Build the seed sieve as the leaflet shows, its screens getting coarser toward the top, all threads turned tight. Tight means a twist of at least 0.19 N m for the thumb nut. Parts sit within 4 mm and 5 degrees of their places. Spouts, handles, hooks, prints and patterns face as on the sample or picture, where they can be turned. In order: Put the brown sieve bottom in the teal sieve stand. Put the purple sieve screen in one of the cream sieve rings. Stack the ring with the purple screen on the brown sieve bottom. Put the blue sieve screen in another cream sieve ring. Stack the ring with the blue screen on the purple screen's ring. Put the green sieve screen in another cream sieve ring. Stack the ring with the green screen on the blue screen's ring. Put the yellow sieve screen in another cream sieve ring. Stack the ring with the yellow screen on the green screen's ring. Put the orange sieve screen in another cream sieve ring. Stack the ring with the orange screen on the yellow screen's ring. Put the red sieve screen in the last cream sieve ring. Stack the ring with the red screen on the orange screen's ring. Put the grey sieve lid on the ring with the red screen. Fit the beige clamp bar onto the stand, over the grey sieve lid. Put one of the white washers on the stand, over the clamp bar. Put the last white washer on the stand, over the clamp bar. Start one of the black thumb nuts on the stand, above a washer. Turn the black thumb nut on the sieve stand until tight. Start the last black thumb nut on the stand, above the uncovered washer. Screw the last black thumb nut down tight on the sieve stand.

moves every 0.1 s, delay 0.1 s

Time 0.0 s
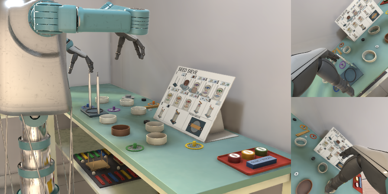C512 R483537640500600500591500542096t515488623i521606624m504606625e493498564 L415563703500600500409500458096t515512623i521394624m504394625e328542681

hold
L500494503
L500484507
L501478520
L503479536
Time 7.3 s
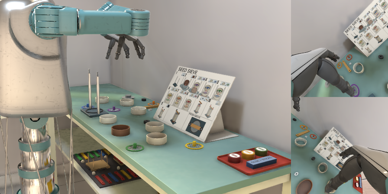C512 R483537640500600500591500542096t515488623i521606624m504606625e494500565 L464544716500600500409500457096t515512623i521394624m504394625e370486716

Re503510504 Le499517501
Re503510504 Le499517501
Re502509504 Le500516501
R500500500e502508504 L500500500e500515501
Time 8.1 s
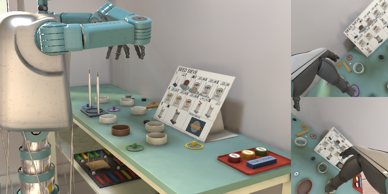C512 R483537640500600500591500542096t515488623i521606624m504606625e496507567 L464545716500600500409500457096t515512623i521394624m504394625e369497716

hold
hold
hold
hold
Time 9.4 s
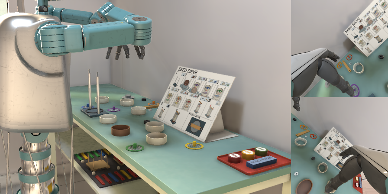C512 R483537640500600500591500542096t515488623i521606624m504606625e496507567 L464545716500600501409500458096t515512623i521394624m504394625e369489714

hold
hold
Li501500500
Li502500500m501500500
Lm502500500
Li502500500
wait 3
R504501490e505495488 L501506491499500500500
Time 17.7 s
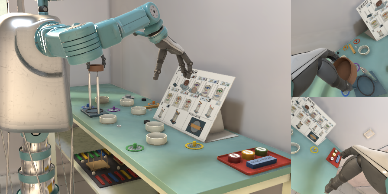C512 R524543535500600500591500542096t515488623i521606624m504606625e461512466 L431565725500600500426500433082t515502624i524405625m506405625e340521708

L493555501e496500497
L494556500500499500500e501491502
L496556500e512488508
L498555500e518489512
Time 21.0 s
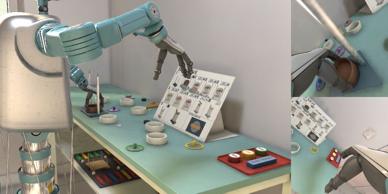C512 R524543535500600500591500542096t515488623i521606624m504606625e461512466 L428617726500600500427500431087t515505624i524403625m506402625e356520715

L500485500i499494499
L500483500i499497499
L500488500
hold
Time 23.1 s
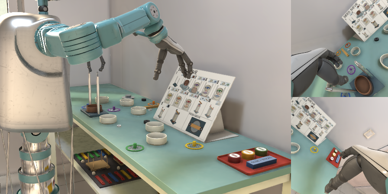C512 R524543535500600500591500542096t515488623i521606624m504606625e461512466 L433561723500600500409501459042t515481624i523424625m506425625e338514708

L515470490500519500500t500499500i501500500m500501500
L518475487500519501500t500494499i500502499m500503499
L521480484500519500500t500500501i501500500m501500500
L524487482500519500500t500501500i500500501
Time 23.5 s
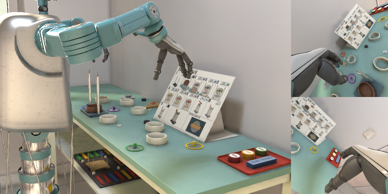C512 R524543535500600500591500542096t515488623i521606624m504606625e461512466 L440547718500600501401500489036t515478624i524427625m506427625e346513712

L525492481500519500500i500499501
L526502481500519500500t500501500
L525511482500518500500
L523520485500518500500
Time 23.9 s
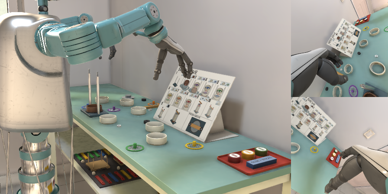C512 R524543535500600500591500542096t515488623i521606624m504606625e461512466 L450546710500600501401500517038t515480624i524426626m507427625e358511716

L520527488500519500500
L517533491499519500500
L515536492499518500500
L511538494500517499500
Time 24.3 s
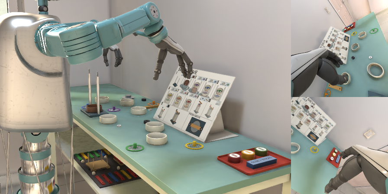C512 R524543535500600500591500542096t515488623i521606624m504606625e461512466 L458556705500600500408500540038t515480624i524426626m507427625e365512718

L507538496501515499500
L503533499500512500500
L502526500500508500500
L501514500500504500500e504501500
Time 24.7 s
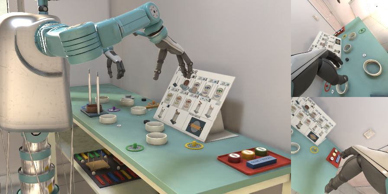C512 R524543535500600500591500542096t515488623i521606624m504606625e461512466 L461572704500600500420500560038t515480624i524426626m507427625e373517718

Le500498500
L500499500
hold
hold
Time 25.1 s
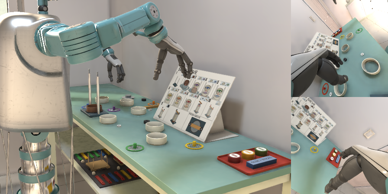C512 R524543535500600500591500542096t515488623i521606624m504606625e461512466 L461575703500600500421500561038t515480624i524426626m507427625e374516718

B501503501
B504514503
B507528506
B510541508
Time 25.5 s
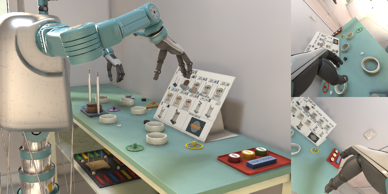C512 R524543538500600501590500543096t515488623i521606624m504606625e461512469 L460574707500600500421500561038t515480624i524426626m507427625e373516721

B513550510
B514556512
B514557512
B514552511
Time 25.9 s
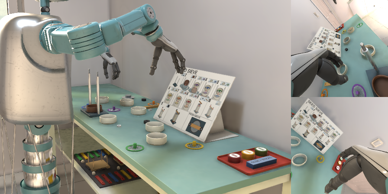C512 R520543570500600500589500546096t515488623i521606624m504606625e460512499 L450574736500600500418500558038t515480624i524426626m507427625e362516747

B512544509
B508533507
B505519504
hold
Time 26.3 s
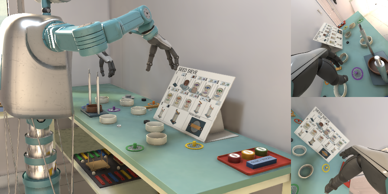C512 R517543588500600500588500548096t515488623i521606624m504606625e459512514 L444575753500600500417500556038t515480624i524426626m507427625e356516760

hold
hold
hold
hold
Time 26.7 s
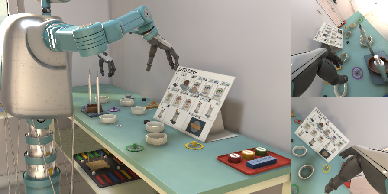C512 R517543588500600500588500548096t515488623i521606624m504606625e459512515 L444574752500600500417500556038t515480624i524426626m507427625e356516762

hold
hold
hold
hold
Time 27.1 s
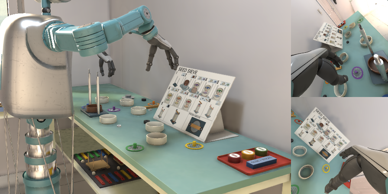C512 R517543588500600500588500548096t515488623i521606624m504606625e459512515 L444574752500600500417500556038t515480624i524426626m507427625e355516762

L502508498500502500500
L506517495500505500500
L509528493500509500500
L511536492500513500500
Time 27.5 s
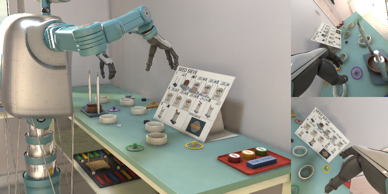C512 R517543588500600500588500548096t515488623i521606624m504606625e459512516 L446581751500600500421500562038t515480624i524426626m507427625e359518762

L513540491500516500500
L514540491500516500500
L514540492500516500500
L513540493500516500500e533519492
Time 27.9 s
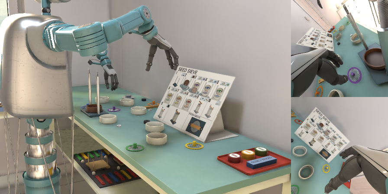C512 R517543588500600500588500548096t515488623i521606624m504606625e459512516 L451598747500600500437500578038t515480624i524426626m507427625e372527761

L510536494500513500500
L507530496501510500500
L503523498501507499500
L501516500500504499500
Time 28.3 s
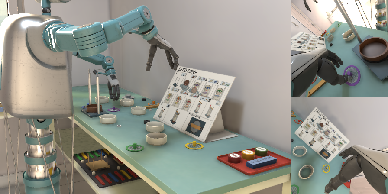C512 R517543588500600500588500548096t515488623i521606624m504606625e459512516 L455611745500600500451500587038t515480624i524426626m507427625e382534757

L501508501
L500503500
hold
L500500500
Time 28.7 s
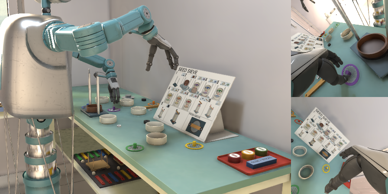C512 R517543588500600500588500548096t515488623i521606624m504606625e459512516 L455613745500600499452501588038t515480624i524426626m507427625e383535756

hold
L501504500t500494500i500507499m500505500
L500512499501500501500t500489500i500513499m500511500
L500518498t500488500i500513500m500511500
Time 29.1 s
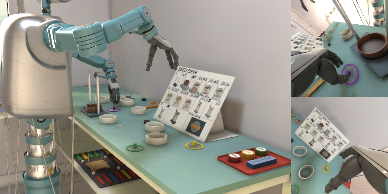C512 R517543588500600500588500548096t515488623i521606624m504606625e459512516 L455615745500600500452500588029t515475624i524432625m507431625e384537756

L500520499t500489500i500511500m500512500
L500516499t500498500i499500500m499501500
L500511500t501494498i499503499m499503499
L500506500t500498500i500502500m500503500
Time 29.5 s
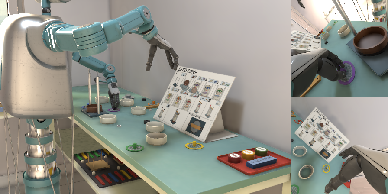C512 R517543588500600500588500548096t515488623i521606624m504606625e459512516 L455622745499600500452499587012t515467624i523440625m506439625e386540754

Lt500498500i500502500m500502500
Lt500496499i500503499m500502499
Lt501494498
hold
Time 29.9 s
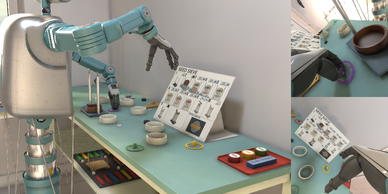C512 R517543588500600500588500548096t515488623i521606624m504606625e459512516 L455622745499600500452499588008t515465624i524442625m506441625e386541754

Lt501494498i499503499m500503499
hold
hold
L500498500
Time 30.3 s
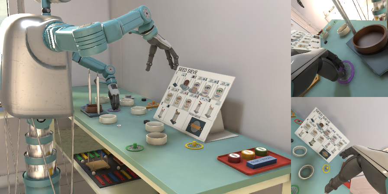C512 R517543588500600500588500548096t515488623i521606624m504606625e459512516 L455622745499600500452499588007t515464623i523442625m506441624e386541754

L500495500m500502500
L500489500
L500483500e496488506
L501474500500497500500e490482508
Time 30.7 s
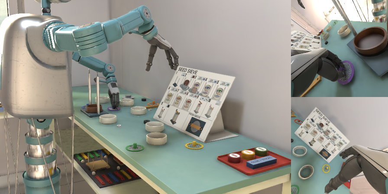C512 R517543588500600500588500548096t515488623i521606624m504606625e459512516 L455619745499600500452499588007t515464623i523441625m506441625e385540754

L501466500500492500500e484479510
L501455500500487500500e479474512
L502448499500484500500e477471512
L503445498499482500500e478470510
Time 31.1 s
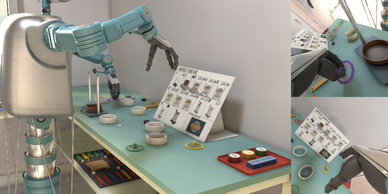C512 R517543588500600500588500548096t515488623i521606624m504606625e459512516 L455601745500600501438499578007t515464623i523441625m506441625e377528760

L504446498499481500500i500504499m500503498
L505449497499480500500t500494498m500504498
L507452496500480500500
L508454496500480500500i499504499
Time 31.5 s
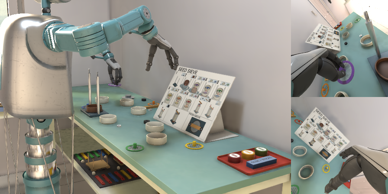C512 R517543588500600500588500548096t515488623i521606624m504606625e459512516 L457581744500600500421499561007t515464623i524442625m506442624e371519762

L509455495499480500500
L511457494499480500500
L513459492500480500500e506481499
L516461490500480500500e511479498
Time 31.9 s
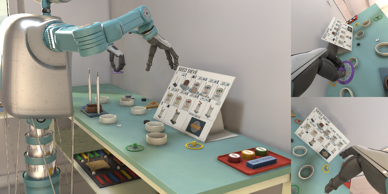C512 R517543588500600500588500548096t515488623i521606624m504606625e459512516 L461563742500600500407500536007t515464623i524442625m507442624e368512762

L519464488499480500500e516480497
L523468485499480500500e524482495
L527474482500480500500t501496499i500502499m500502499e532480492
L531483477500480500500
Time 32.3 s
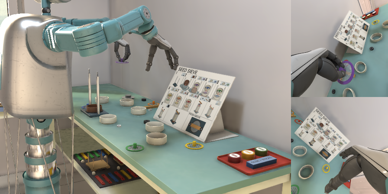C512 R517543588500600500588500548096t515488623i521606624m504606625e459512516 L471547735500600500400500504007t515464623i524442625m507442624e379501760

L532494474500480500500
L530507470500480500500
L526517468500480500500t501495499
L518528466499480500500t501494498i499504499
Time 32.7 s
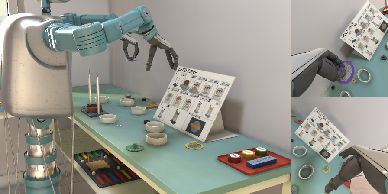C512 R517543588500600500588500548096t515488623i521606624m504606625e459512516 L484549723499600500403499476007t516464624i524442625m507442624e396498753

L510535466499480499500t501493498m499503499
L501540466500480499500e532512482
L493544467500481500500e530514481
L487546469500483500500m500503499e526520483
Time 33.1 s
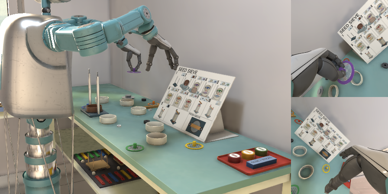C512 R517543588500600500588500548096t515488623i521606624m504606625e459512516 L485565709499600500414499450007t516464623i524442625m506442624e410503746

L482546470500485500500e523523483
L477546472500491500500e516525488
L474544473e511526490
L470543474e509528490
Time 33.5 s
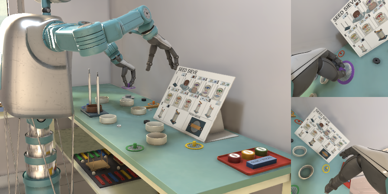C512 R517543588500600500588500548096t515488623i521606624m504606625e459512516 L477582698500600500421500438007t516464623i524442625m506442625e417510741

L468541474e508528490
L467540476e506529490
L467538478e505530488
L469533481e503527489
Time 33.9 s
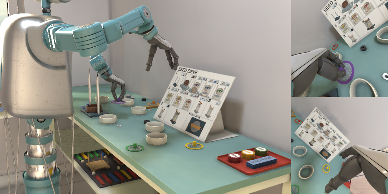C512 R517543588500600500588500548096t515488623i521606624m504606625e459512516 L462601687500600500421500438007t516464623i524442625m506442625e420525736

L474528484e502524490
L481522488e501519492
L487516493e500514494
L493509497e500507497
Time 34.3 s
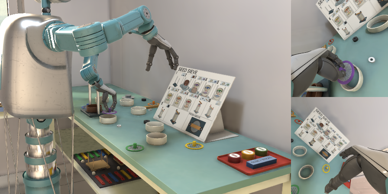C512 R517543588500600500588500548096t515488623i521606624m504606625e459512516 L454610682500600500421500438007t516464623i524442625m506442625e421533733

L498503499
hold
hold
hold
L499502500501500498500
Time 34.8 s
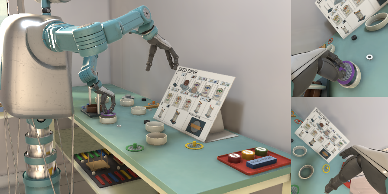C512 R517543588500600500588500548096t515488623i521606624m504606625e459512516 L453611681500600500421499438007t516464623i524442625m506442625e421534732

L498505499503500496500
L498506498
L500504499
L500504500
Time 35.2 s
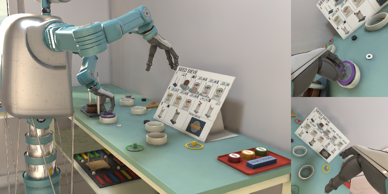C512 R517543588500600500588500548096t515488623i521606624m504606625e459512516 L453613681503600502421504438007t516464623i524442625m506442625e421537730

L500506500
L500510500
L500512500e495512499
L500513500e493515499
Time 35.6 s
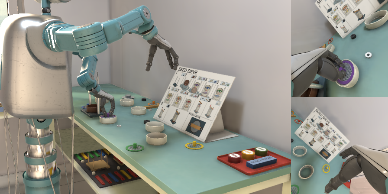C512 R517543588500600500588500548096t515488623i521606624m504606625e459512516 L453616681503600502421504439007t516464623i524442625m506442625e421538730

L499512500e493514499
L500508500
hold
L500500500
